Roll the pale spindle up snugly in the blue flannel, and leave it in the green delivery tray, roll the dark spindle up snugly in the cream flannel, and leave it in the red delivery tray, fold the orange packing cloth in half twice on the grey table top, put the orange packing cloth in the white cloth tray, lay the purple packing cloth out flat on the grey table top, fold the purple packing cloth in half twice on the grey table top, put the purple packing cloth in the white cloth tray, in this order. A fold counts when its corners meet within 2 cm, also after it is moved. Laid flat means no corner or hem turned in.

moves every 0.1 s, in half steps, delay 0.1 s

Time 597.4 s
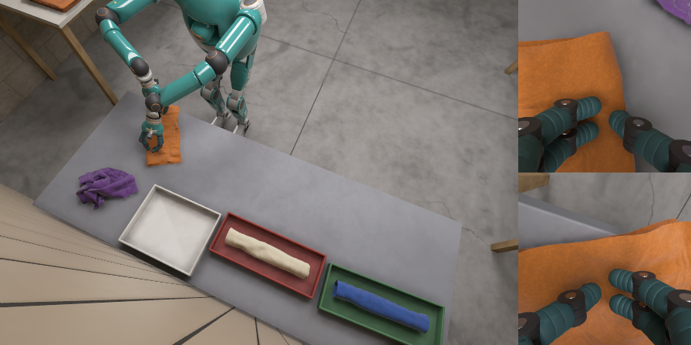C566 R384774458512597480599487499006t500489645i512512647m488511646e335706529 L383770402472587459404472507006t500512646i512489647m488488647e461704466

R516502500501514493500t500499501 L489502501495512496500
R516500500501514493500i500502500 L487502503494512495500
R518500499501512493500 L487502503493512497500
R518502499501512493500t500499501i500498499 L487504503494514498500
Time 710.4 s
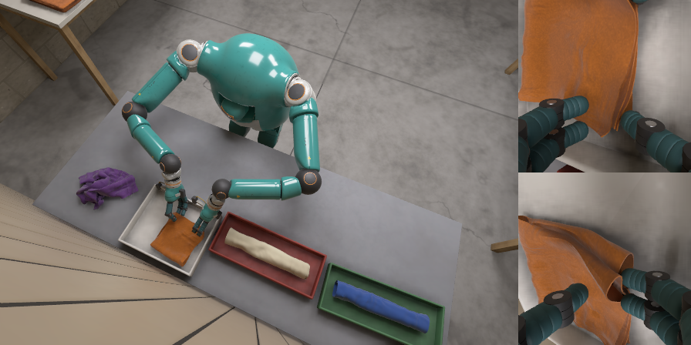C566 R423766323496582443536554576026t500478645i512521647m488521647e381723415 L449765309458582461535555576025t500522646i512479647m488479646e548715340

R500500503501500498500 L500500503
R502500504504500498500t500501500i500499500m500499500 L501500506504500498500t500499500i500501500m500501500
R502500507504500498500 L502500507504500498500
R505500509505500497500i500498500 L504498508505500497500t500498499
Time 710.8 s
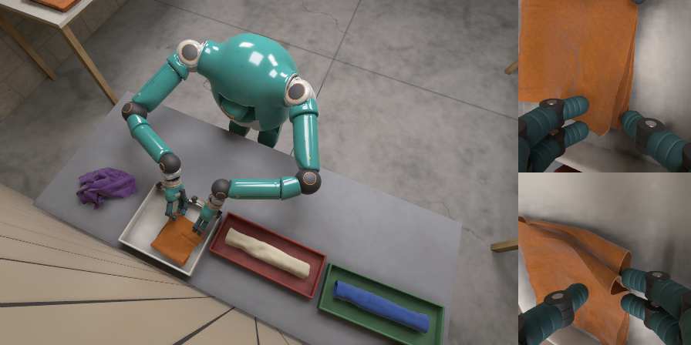C566 R423766324497583445536553577025t500478645i512521647m488520647e381723415 L450765310459583462536553577025t500522646i512479647m488480646e548715340

R504502511507500498500t500505499i500496499m500496499 L505500509507500498500t500494498i500504499m500503499
R504500511507500498500t500501500i500499500m500499500 L504500508507500498500t500499500i500502500m500502500
R505500509507500498500t500504499i500496499m500496499 L504502508507500495500t500498500
R504500508505500497500t500499500i500500501m500500501 L504500508507500495500t500502501
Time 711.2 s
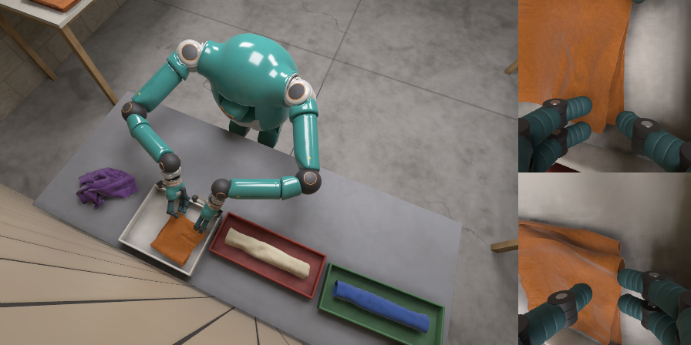C566 R424766326499586448538548579020t500481645i512518646m488518646e381722415 L451765312461586466537548579019t500518645i512482646m488482646e548714340

R502502507504500498500 L504502508
R502502507504500498500 L503502505503500500500
Ri500502500 L500500503501500498500
hold
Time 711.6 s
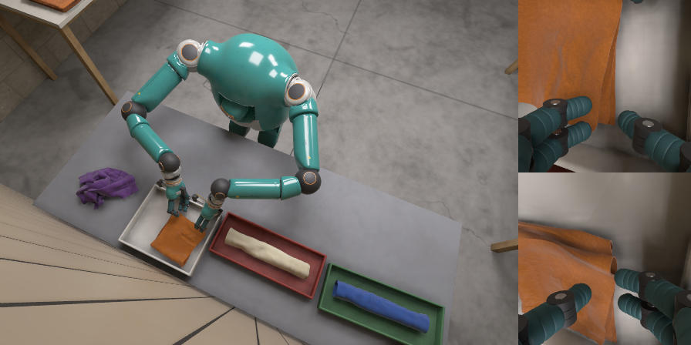C566 R425767328500587451538545581019t500481645i512516647m488518647e381722415 L451766313462587469538545581020t500519645i512482646m488482646e547714340

hold
Ri500504500
R500500500t500501500i500502500m500499499
R500494497499500502500t500502500i500498500m500497499 L500496500t500496499i500502499m500502499
R498486493t500505499i500495499m500494498 L500490500t500498500i500502500m500502500
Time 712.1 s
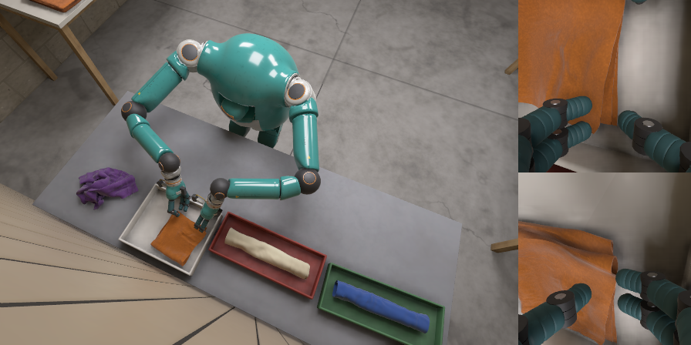C566 R425767328500587451538545581019t500481645i512517646m488518647e381722415 L451766313463587469538545581020t500519645i512482646m488482646e547714340

R494476488499500502500t500508497i500492498m500492498 L501480498498498499500t500497499
R493470484499500504500t500506498 L500474497t500499501
R491470480499502504500t500497501i500502501m500502501 L498474496497498497500t500499500
R490474477499502504500t500499501i500501501m500501501 L499478494t500495499i500503499m500503499
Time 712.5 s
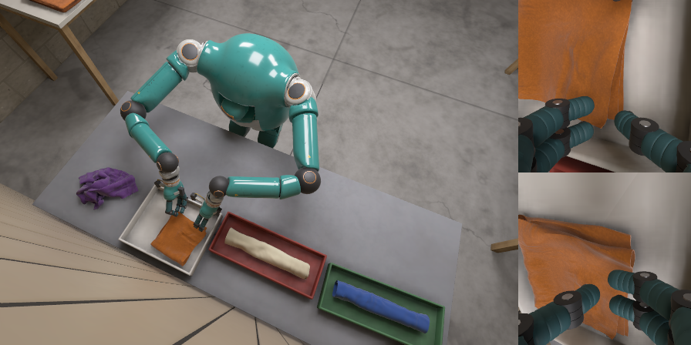C566 R424761325498587451537546580005t500488643i512510645m488511645e381719413 L451761313464587468538546581016t500517645i512484646m488484646e547712340

R489484473496498502500t500498503i500503502m500503502 L498488493496504499500t500499500i500501500m500501500
R490494468493496497500t500500501i500500501m500499500 L496496492496510499500t500496499i500503499m500503499
R490500464489494494500t500500501m500500501 L496502492495514496500t500501500i500499500m500499500
R493500458488494493500t500502499i500498499m500498499 L496502489495516496500t500497499i500502500m500502500
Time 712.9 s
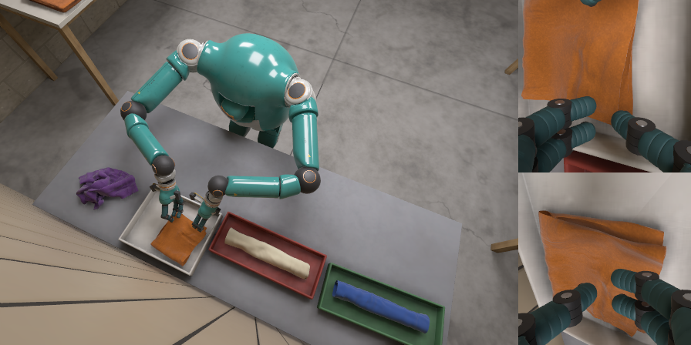C566 R421758318499585448537549579011t500485645i512513647m488513646e383717411 L450759312463587467542547578011t500513645i512486646m488486646e546710339

R495500455488494493500t500501500i500499500m500499500 L494504488496516499500t500500501i500501501m500501501
R498500452489494494500t500503499i500498499m500498499 L494504488496516499500t500499500i500501500m500500501
R501500452489494494500t500501500i500500501m500500501 L496506486495516496500t500496499i500503499m500503499e496492499
R502498453488492493500t500502500i500498500m500499500 L494506485495514496500t500501500i500501500m500501500
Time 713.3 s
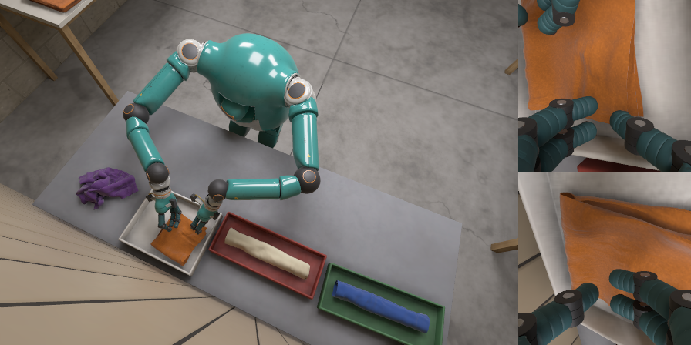C566 R421759310505581442535553577008t500487645i512512646m488512646e385719410 L450760310461586468550549571010t500513645i512486646m488486647e546710339

R504500454488492493500t500500501i500500501 L493506487497514497500t500498499i500502499m500503499
R505502458488494496500t500502499i500498499m500498499 L494508488497516497500t500501501i500501501m500501501
R509502461491496495500t500500501i500501500m500500501 L496508486497512497500t500499500i500501500m500501500
R508504465493496497500i500501500m500500501 L496508486498506499500t500495499i500504499m500504499
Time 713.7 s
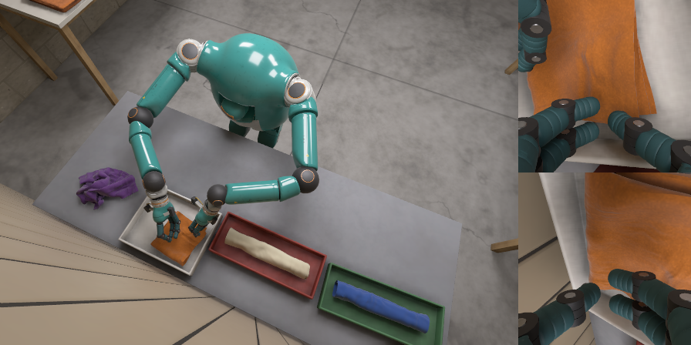C566 R422759299512575435534558574005t500488645i512511646m488511646e389720407 L448761306460586470560550563006t500512645i512488646m488488646e545709339

R511510468494496498500i500501500 L494508488t500500501i500501500m500501500
R514518467494498498500 L494510488t500502501
R516524467497498497500 L496512486
R518528468497498497500 L496512486
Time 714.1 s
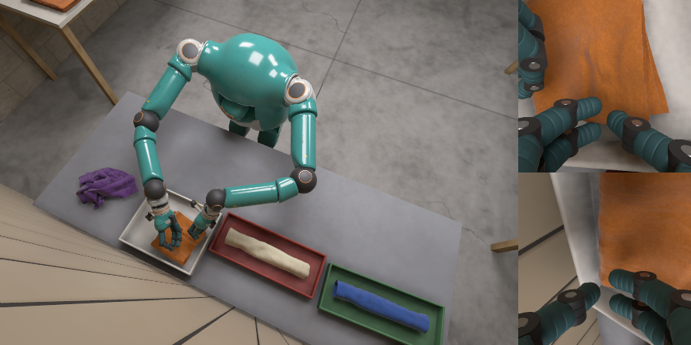C566 R424761292515572433533560572006t500488646i512511646m488511647e395721403 L447763304460587470561550562004t500511645i512490646m488490646e543710339

R517528473497498497500 L496510486m500499500
R516528477496498499500 L494510488
R514520483 L498508490
R509514489498500499500 L498506493
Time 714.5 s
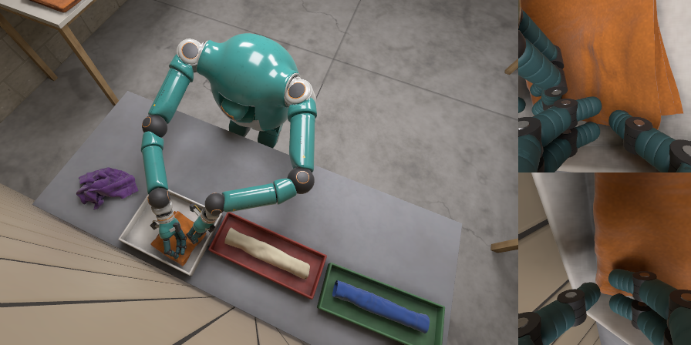C566 R428767286517570431533562571006t500488646i512511646m488511647e403723399 L446765300460587470561550562006t500512645i512489646m488489646e541712340

R505508494
hold
L500500500
hold
hold
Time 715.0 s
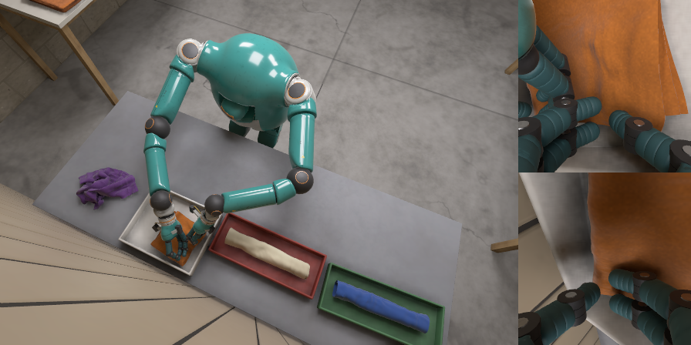C566 R429769285518570431533562571006t500488646i512511646m488511647e406723398 L446766300460586470561550562006t500512645i512489646m488489646e540712340

hold
R500502497
hold
R503502497
R500502497
R500502497
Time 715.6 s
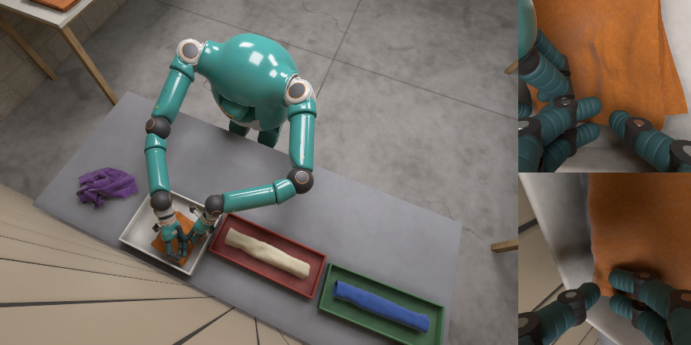C566 R429769284518570431533562571006t500488646i512511646m488511647e407723398 L446766300460586470561550562006t500512645i512489646m488489646e541712340

R501502496
R503504497
R503504497
R501504498
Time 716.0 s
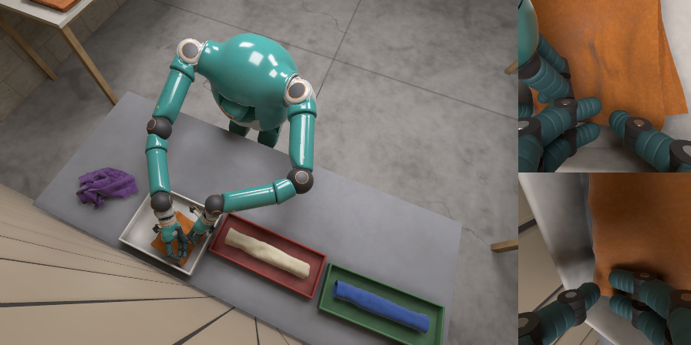C566 R429770284518570431533562571006t500488646i512511646m488511647e408723397 L446766300460586470561550562006t500512645i512489646m488489646e541712340

R500502497
R500502497
R501504496
hold
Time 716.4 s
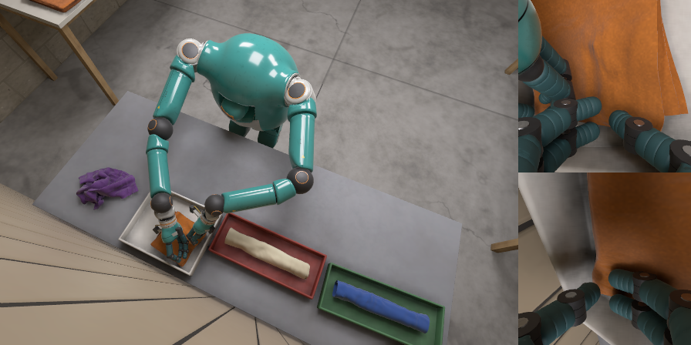C566 R429770283518570431533562571006t500488646i512511646m488511647e409723397 L446766300460586470561550562006t500512645i512489646m488489646e541712340

R501504498
Ri500500501
hold
hold
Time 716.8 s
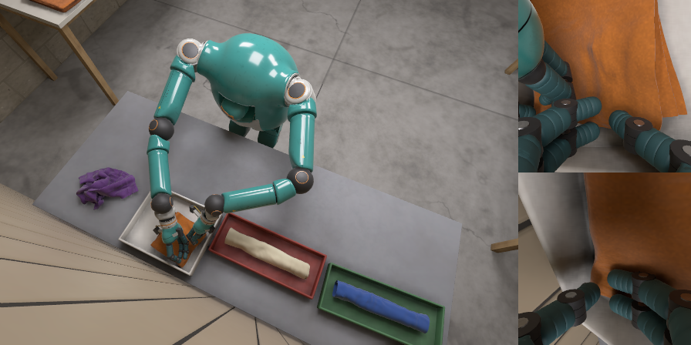C566 R429771283518570431533562571005t500488646i512510646m488511647e410723397 L446766300460586470561550562006t500512645i512489646m488489646e541712340

hold
Ri500502501
R500504497
Ri500503501
R500504500
R500506500i500504501
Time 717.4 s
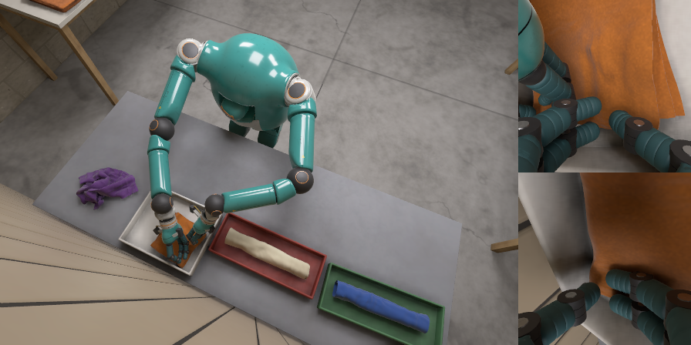C566 R429771282518570431533562571005t500488646i512509646m488511647e411723396 L446766300460586470561550562006t500512645i512489646m488489646e541712340

hold
R500506500i500505502
R500508500i500506502
hold
Ri500507502
R500500497
Ri500508503
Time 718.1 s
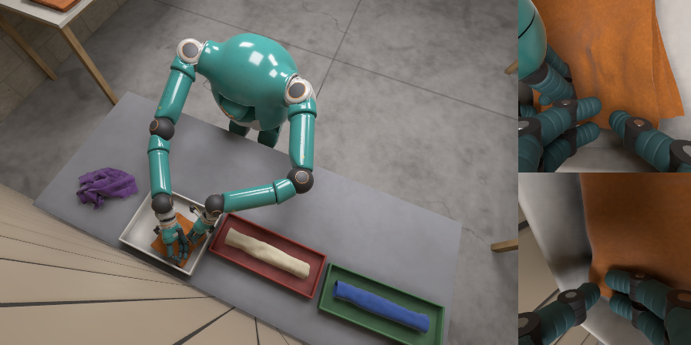C566 R429771283518570431533562571005t500488646i512508646m488511647e411723396 L446766300460586470561550562006t500512645i512489646m488489646e541712340

R500502500i500508503
hold
hold
hold
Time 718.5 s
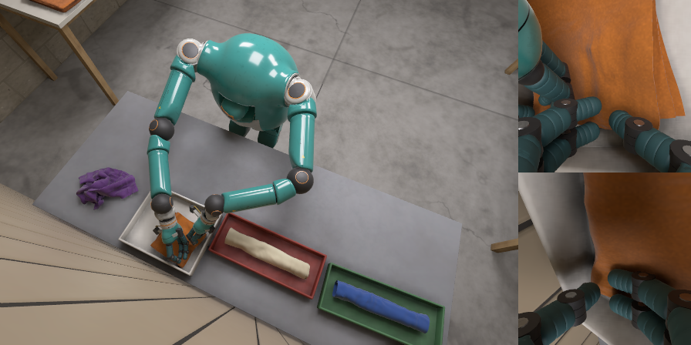C566 R429771282518570431533562571006t500488646i512511647m488511647e411723396 L446766300460586470561550562006t500512645i512489646m488489646e541712340

hold
L500502500
hold
L500504500
Ri500507502 L500506500
L500506500
L500506500
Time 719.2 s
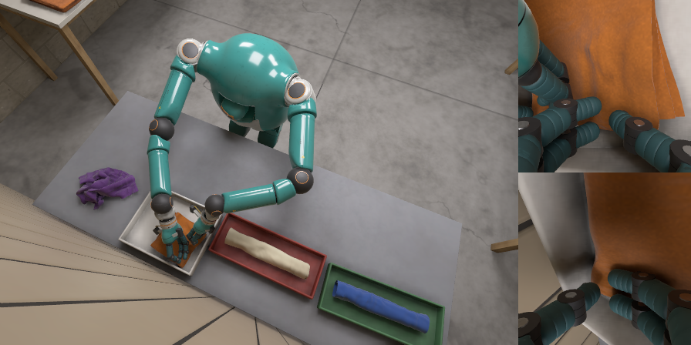C566 R429771282518570431533562571006t500488646i512511647m488511647e411723396 L446767300460586470561550562006t500512645i512489646m488489646e541713340

L500506500
L500506500
L500506500
L500506500
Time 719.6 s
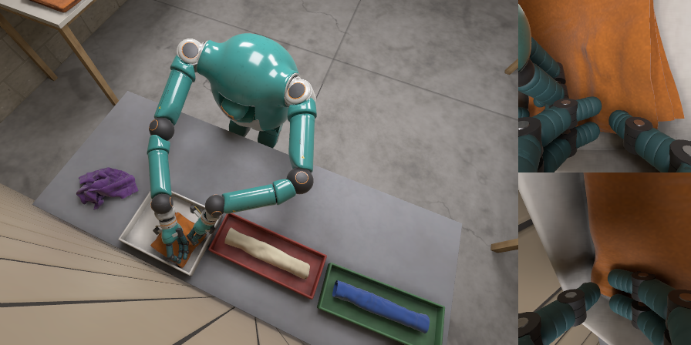C566 R429771282518570431533562571006t500488646i512511647m488511647e411723396 L446768300460586470561550562006t500512645i512489646m488489646e541713340

L500506500
L500506500
L500506500
L501506498
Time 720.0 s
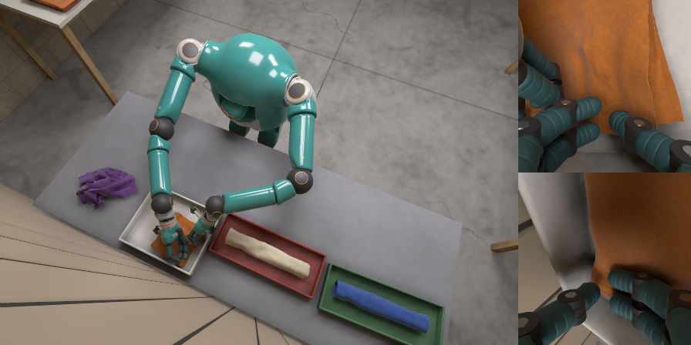C566 R429771282518570431533562571006t500488646i512511647m488511647e411723396 L446769300460586470561550562006t500512645i512489646m488489646e540714340

L501506498
R500500500 L500500500
Ri500507502
Ri500507502 Lt500502501
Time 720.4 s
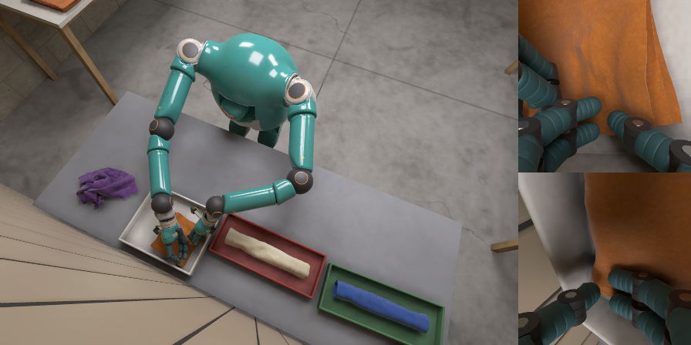C566 R429770282518570431533562571006t500488646i512511647m488511647e411723396 L446769300460586470561550562005t500511645i512489646m488489646e541714340

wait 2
Ri500505502 Lt500502501
hold
R500504500
Ri500504501
R500506500
hold
R500506500
hold
R500506500i500504501
hold
R500506500
hold
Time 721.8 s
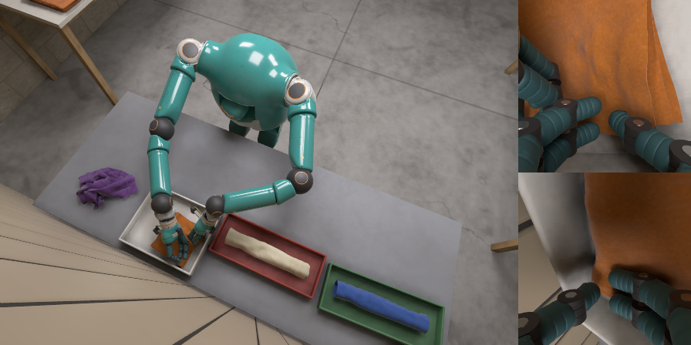C566 R429771282518570431533562571006t500488646i512511646m488511647e411723396 L446769300460586470561550562006t500512645i512489646m488489646e540714340

Ri500505502 Lt500502500
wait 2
Lt500502501
hold
L500500503
hold
L499502504
L501502506
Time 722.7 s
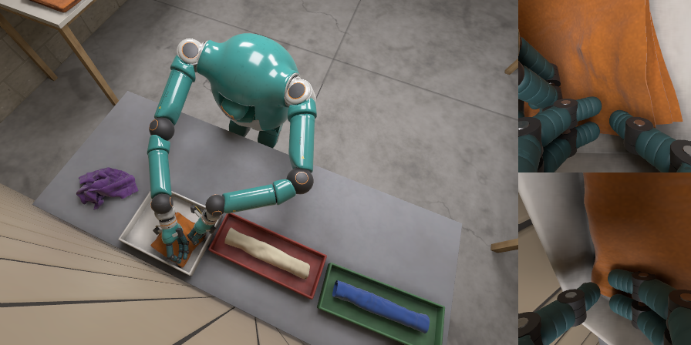C566 R429771282518570431533562571006t500488646i512511646m488511647e411723396 L446769300460586470561550562006t500513645i512489646m488489646e541714340

L501502506
Ri500505503 L501502506
L501502506
L501502506
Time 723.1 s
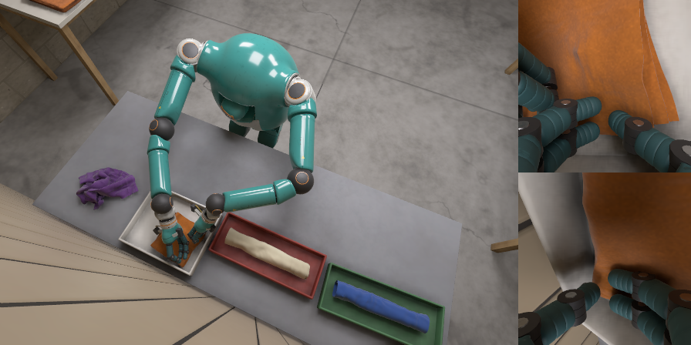C566 R429771282518570431533562571006t500488646i512511647m488511647e411723396 L446769302460586470561550562006t500512645i512489646m488489646e541714340

L501502506
L501502506t500503501
Ri500506501 L499502504
L499502504
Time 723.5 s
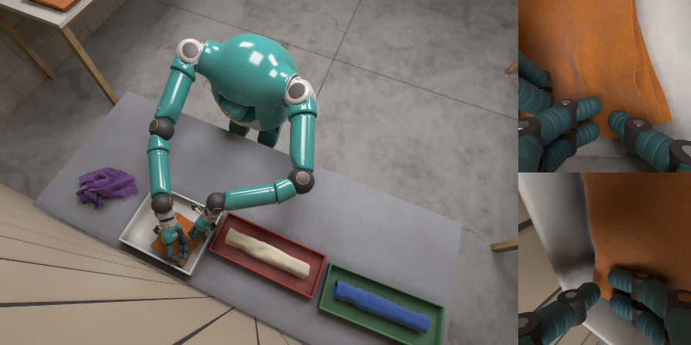C566 R429770282518570431533562571006t500488646i512511647m488511647e411723396 L446769303460586470561550561005t500511645i512489646m488489646e542714340

L498502506
L501502506
Lt500504501
Lt500504502
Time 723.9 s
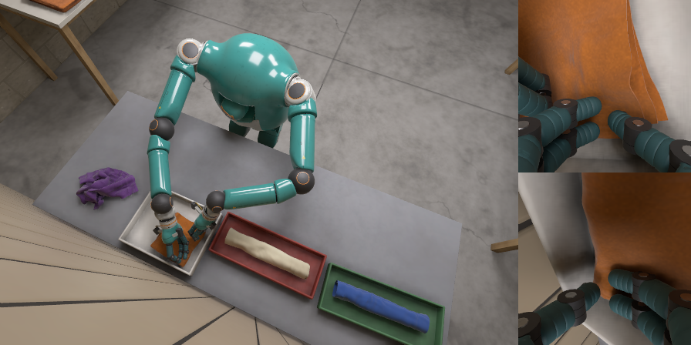C566 R429771282518570431533562571006t500488646i512511647m488511647e411723396 L446769304460586470561550562005t500511645i512489646m488489646e542714340

L500502500
Lt500505502
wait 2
R497500500 L500498500
R497494503 L500492500
R495484506 L498486499
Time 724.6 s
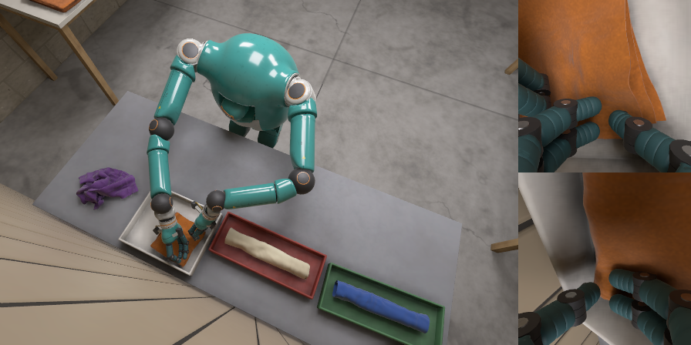C566 R429770283518570431533562571007t500488646i512512647m488511647e410723396 L446769305460587470561550562007t500513646i512489646m488489646e542714340

R492476509i500503501 L498480499t500504501i500499500m500499500
R491476511502502501500i500499500 L500484500503498497500t500500499
R490484515503502503500t500499500i500497499m500501500 L500490500507494495500i500498500m500498500
R491488518505504504500 L498496499509492492500t500498499
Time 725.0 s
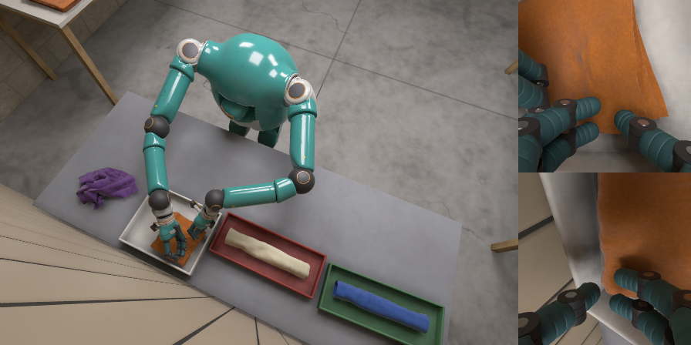C566 R428766284517571431533562571008t500488646i512516648m488511647e406722398 L446766304461587470561549562011t500517647i512489646m488488646e542713340

R489492520509504505500t500498500m500502500 L498498499512490489500t500500499i500497500m500498500
R488492521509504505500i500499499 L498500499512488489500m500498500
R487492523509506505500t500498499i500500499m500502499 L500498500512488489500t500502500i500497500m500497500
R486496524509506505500 L499498502512490489500
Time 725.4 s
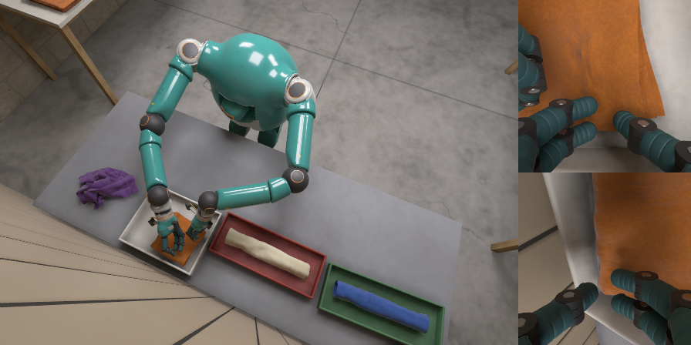C566 R425764289512575435534559574010t500486646i512513647m488513647e402721399 L446765304470592476559538571012t500515645i512486646m488486646e536711340

R486494527507504503500i500502500m500502500 L500500503512490489500t500503500i500497500m500497500
R483496530507504503500t500499500 L500500503512490489500
R483496530509504505500t500498500i500502500m500502500 L500498500510488488500t500503500i500497500m500497500
R482496532509506505500 L499500502510488488500
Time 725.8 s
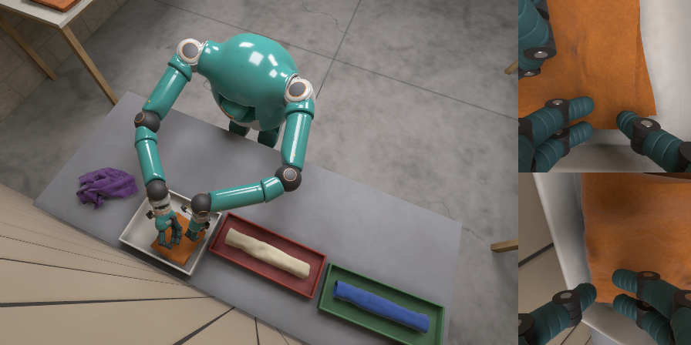C566 R421763295507579439535555576013t500485645i512514647m488514647e397720402 L447765305479596482556527579018t500518645i512483646m488483646e530709340

R482496535509506505500i500502500m500502500 L500500503512490489500t500502500i500497500m500497500
R481498536509504505500 L502500504512490489500t500502500
R480498538509504505500t500499500i500502500 L502498501512490489500t500503500i500497500m500497500
R479498542509506505500m500501500 L502500501512488489500t500502500m500498500
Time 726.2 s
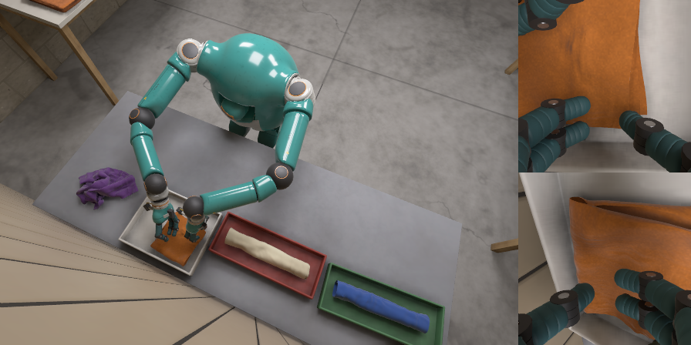C566 R417762303502583444536552578016t500483645i512516647m488516647e392718405 L447765306489599489551515585024t500521645i512480646m488480646e523708342

R479498542507506503500t500498500m500502500 L502500504512488489500t500502500i500498500m500498500
R480500538507504503500m500501500 L502500504510490490500
R482500535507502503500i500501500m500501500 L502500501508492491500t500502500i500498500m500499500
R486500527506502502500 L502502501506494492500t500501500m500499500
